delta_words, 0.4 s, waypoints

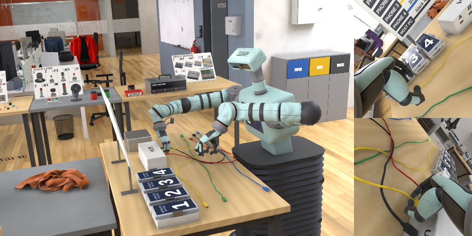R -89 666 1691, -2 100 8, 28 8 -96, 0, tips 15 30 90, 16 43 92, 6 37 55. L 90 565 1375, 0 100 0, 96 0 28, 15, tips 14 -20 90, 14 -58 92, 5 -37 62. Base. Camera 696, -2 28 96, 100 5 0

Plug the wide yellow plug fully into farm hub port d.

R left 6 near 1 tipaway 0 open 1t501507497i502493496m500501498 L right 0 open 1t500500501i500500500m500500500 B500500500
